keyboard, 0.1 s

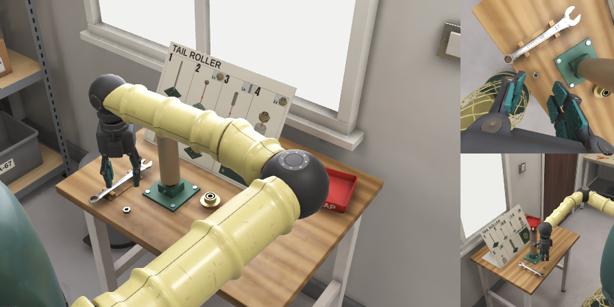R -253 843 980, 1 100 0, 100 -1 7, 52. Camera 962, 0 62 78, 100 -1 0

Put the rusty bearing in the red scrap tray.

> d3 r25 w2
